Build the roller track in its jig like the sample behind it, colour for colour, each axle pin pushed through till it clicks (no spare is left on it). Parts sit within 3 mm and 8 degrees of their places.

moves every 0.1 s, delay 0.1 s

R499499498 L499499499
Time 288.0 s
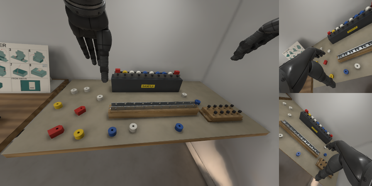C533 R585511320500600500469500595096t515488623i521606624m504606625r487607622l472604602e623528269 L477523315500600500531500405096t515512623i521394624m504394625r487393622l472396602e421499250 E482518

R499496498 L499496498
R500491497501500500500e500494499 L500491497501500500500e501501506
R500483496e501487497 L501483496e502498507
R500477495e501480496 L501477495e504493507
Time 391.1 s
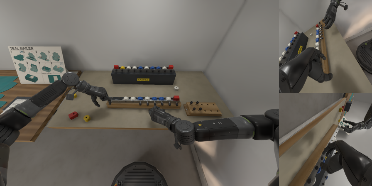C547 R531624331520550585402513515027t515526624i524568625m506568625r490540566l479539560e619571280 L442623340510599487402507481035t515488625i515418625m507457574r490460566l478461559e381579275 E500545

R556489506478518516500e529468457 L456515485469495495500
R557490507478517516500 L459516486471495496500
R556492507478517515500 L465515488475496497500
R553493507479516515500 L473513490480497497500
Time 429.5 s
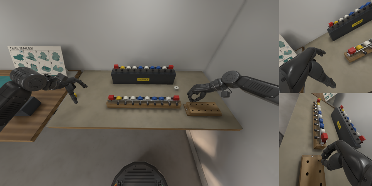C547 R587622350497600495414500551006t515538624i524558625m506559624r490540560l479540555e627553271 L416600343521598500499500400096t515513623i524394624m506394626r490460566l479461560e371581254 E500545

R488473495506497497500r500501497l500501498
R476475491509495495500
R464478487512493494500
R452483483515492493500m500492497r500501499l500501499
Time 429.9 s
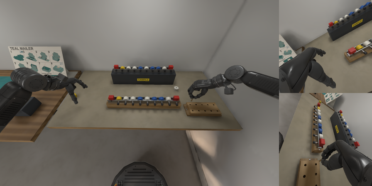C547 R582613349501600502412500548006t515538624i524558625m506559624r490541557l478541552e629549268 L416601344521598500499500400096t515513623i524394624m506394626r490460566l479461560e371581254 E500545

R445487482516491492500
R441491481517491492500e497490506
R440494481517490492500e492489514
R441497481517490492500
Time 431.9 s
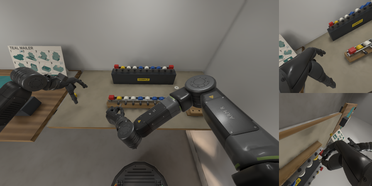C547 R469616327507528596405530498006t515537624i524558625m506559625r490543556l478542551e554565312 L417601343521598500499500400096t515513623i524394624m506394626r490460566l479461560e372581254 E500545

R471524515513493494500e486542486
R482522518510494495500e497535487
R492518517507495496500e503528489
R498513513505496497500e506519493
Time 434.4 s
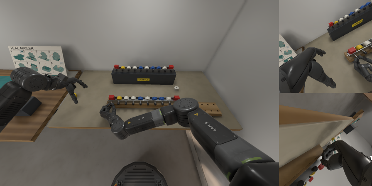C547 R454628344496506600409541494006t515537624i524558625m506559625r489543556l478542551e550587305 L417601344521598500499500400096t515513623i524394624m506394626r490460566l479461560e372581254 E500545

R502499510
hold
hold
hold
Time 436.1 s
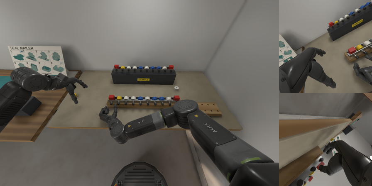C547 R454628338497506600409540495053t514513625i524581626m506582625r490540563l478540556e550589304 L417601344521598500499500400096t515513623i524394624m506394626r490460566l479461560e372581254 E500545

R512491490491511513500m500505500r500500502e504510495
R520489494489515516500r500500502l501500501
R526486498487518519500l501500501
R529484502485520521500r500500501
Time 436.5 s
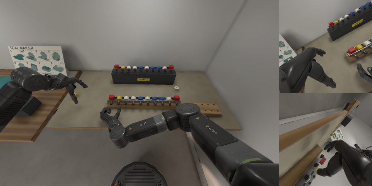C547 R460626334511520597403523506071t515504624i524590626m506590625r490541565l478540558e552592302 L417601344521598500499500400096t515513623i524394624m506394626r490460566l479461560e372581254 E500545

R530484506484521522500l500499501
R531484508484522522500
R532485509484522522500e516509493
R532485510484521522500
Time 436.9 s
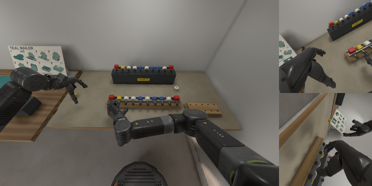C547 R472621336527547584405498532071t515504624i524590626m506590625r490540566l478539559e559598299 L417601344521598500499500400096t515513623i524394624m506394626r490460566l479461560e372581254 E500545

R533486512484521523500
R533487512484521522500
R534488513484522522500
R534489513484521522500
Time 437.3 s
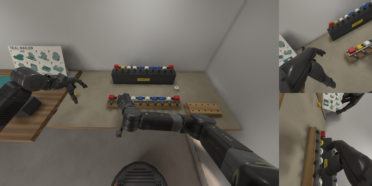C547 R485617340530573562422482560071t515504624i524590626m506590625r490540566l478539559e567601295 L417601344521598500499500400096t515513623i524394624m506394626r490460566l479461560e372581254 E500545

R535491514484521522500e516506491
R535492514484521522500e515504492
R535495515484521522500
R535498515484521522500
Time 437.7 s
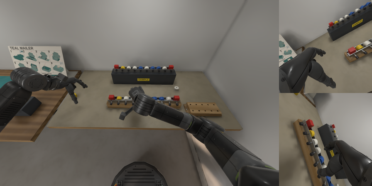C547 R498614345518592535450478583071t515504624i524590626m506590625r490540566l478539559e573604292 L417601344521598500499500400096t515513623i524394624m506394626r490460566l479461560e372581254 E500545

R535503515484521522500
R533507514484521522500
R528513511485519520500
R520516508488516517500
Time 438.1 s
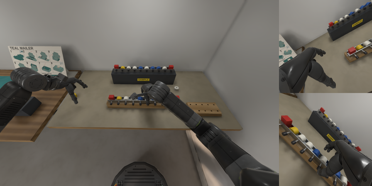C547 R510617350495599511482488598071t515504624i524590626m506590625r490540566l478539559e578607286 L416601344521598500499500400096t515513623i524394624m506394626r490460566l479461560e372581254 E500545

R512518504491513513500
R506517502493509509500
R502516500496505505500
R501514500
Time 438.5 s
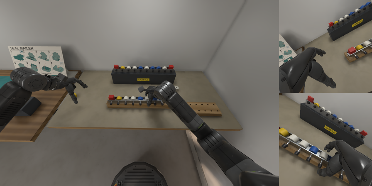C547 R514624352480598500498499600071t515504624i524590626m506590625r490540566l478539559e579612281 L416601344521598500499500400096t515513623i524394624m506394626r490460566l479461560e372581254 E500545

R501509499
hold
R501500499
hold
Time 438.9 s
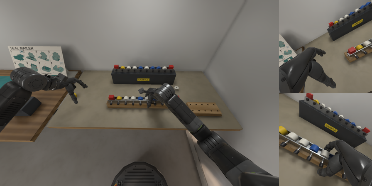C547 R514627352479598500499500600071t515504624i524590626m506590625r490540566l478539559e579613279 L416601344521598500499500400096t515513623i524394624m506394626r490460566l479461560e372581254 E500545

hold
hold
L507502501t500497501i500503501m500503500
L514505502t500492501i500508501m500508499
L523507505t500489501i500512501m500511500
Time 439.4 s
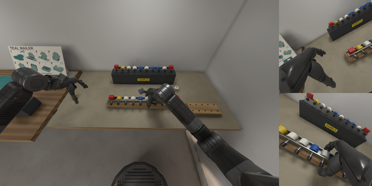C547 R514627352479598500499500600071t515504624i524590626m506590625r490540566l478539559e579613279 L418602344521598500499500400096t515511623i524396625m506396625r490460566l479461560e372581254 E500545

L530507506t500489500i500512500m500512500
L540507509t500497500i500501500m500502500
L547507510t500490501i500504501m500505500r500500498l500500499
L553511512t500498500i501500500m500501500r500499500l500501500
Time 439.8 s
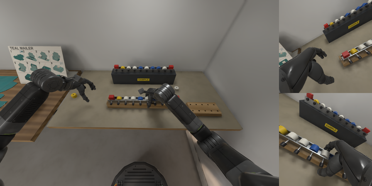C547 R514627352479598500499500600071t515504624i524590626m506590625r490540566l478539559e579613279 L430605347521598500499500400079t515500624i524406626m506406625r490460566l479461560e377587261 E500545

L553516512t500491500i500504500m500504500r500500499l500500499
L545525510t500501499i500499499r500500501l500500501
L534532507t500498500i499500500
L520535503t500503500i500501500
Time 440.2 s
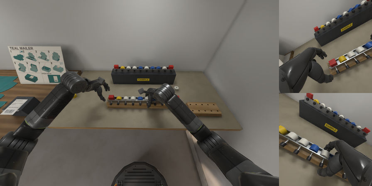C547 R514627351479598500499500600071t515504624i524590626m506590625r490540566l478539559e578613279 L449613352521598500499500400069t515494624i524409625m506410625r490460566l478461560e389595272 E500545

L510533500
L503527499
L501519499
L501509499
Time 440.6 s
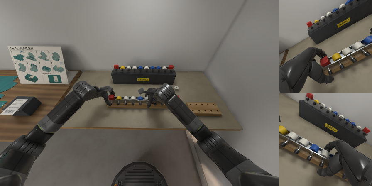C547 R514627351479598500499500600071t515504624i524590626m506590625r490540566l478539559e579613279 L453625352521598500499500400070t515496624i524410626m506410625r490460566l478461560e393601271 E500545

L501503499
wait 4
L500498499
hold
hold
hold
R500498500t500505500i500496500m500495500 L500498499500499500500t500495500i500504500m500505500
R500497500 L500498498
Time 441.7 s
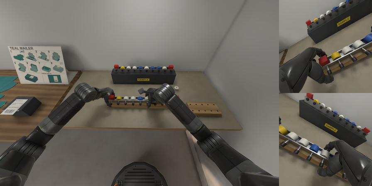C547 R514627351479598500499500600071t515504624i524590626m506590625r490540566l478539559e579613279 L453627352521598500499500400070t515496624i524410626m506411625r490460566l478461560e393602270 E500545

Rt500505500i500496500m500495500 L500499498500499500500t500495500i500504500m500505500
R500498499t500504500i500496500m500495500 L501499499t500496500i500504500m500505500
R500499500t500504500i500496500m500495500 L501499501t500496500i500504500m500501500
R500499501500501500500t500499500i500495500m500495500 L501499502t500501500i500504500
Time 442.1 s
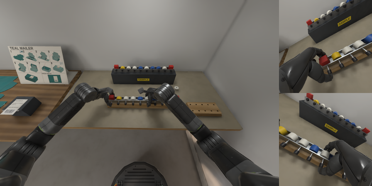C547 R513627352479598500499500600060t515509624i524584626m506583625r490540566l478539559e578613280 L452627352521598500500500400059t515490624i524416626m506416625r490460566l478461560e393602269 E500545

R500499503i500495500m500501500 L501499503t499500500i500500499
R500499503500501500500t500506500i500499500m500498500 L501499504t500485499i499505500m500507499r500500499l501500499
R500499504t501526497i499492499m500490498r500500498l501500498 L500499505t502466494i499514499m500516497r500500497l501500497
R501499505500501500500t503544490i498482497m499480495r500500497 L500499505500501500500t505448484i498523496m499523493
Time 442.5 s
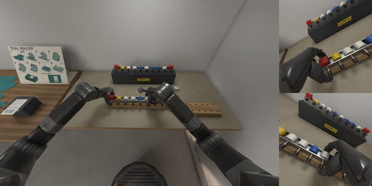C547 R513627353479598500500500600059t515507624i524581626m506581625r490540566l478539559e578613281 L453627353521598500500500400057t515492624i523420625m506420625r490460565l479461559e394602271 E500545

R501499506t505556480i498475494m499476491r500500497l501501497 L500499506t505444480i498524494m499523492r500500497l501500497
Rm499477492r500500497 Lt506446478i498528492m499526491r500500497l501500497
Rt505546479i497470491m499471489r500500497l501500498 Li498529491m500528490
Rm499472489r500500497l500500498 Lt505454478r500500497l500500498
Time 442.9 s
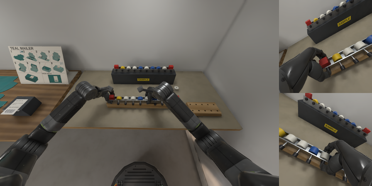C547 R513627354479598500501500600037t515522624i523574625m506574624r490540562l479540556e577612281 L453627355521598499499499400037t515478624i524426625m506426624r490460561l479461555e394602272 E500545

Rr500500497l500500498 Lt505453478l500500498
R502499501t507548477i498473491m501474489l500500498 Lt505451477i496526492m498524490r500499497l500500498
Rt507549477m501475490r500501497l500501498
Lt505450476i496525492r500499498l500499498
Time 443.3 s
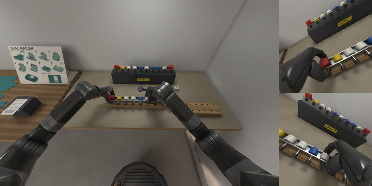C547 R513627354479598500501500600037t515520624i523572625m506572624r490540559l479540553e577612281 L452627355521598499499499400037t516480624i524428625m508428624r490460558l479461553e394602272 E500545

hold
Rt502528493i499487497m500487496 Lt502472492i498513497m499513496l500499500
R501499499t501500500i501500500m501500500r500499501l500499501 L500499499t500501500i500501500m500501500r500500501l500501501
R501499498t500499500i500501500m501501500 L500499498i500499500m500499500l500501501
Rt500499500i499501500m500501500r500500501 Lt500501500i500499500m500499500
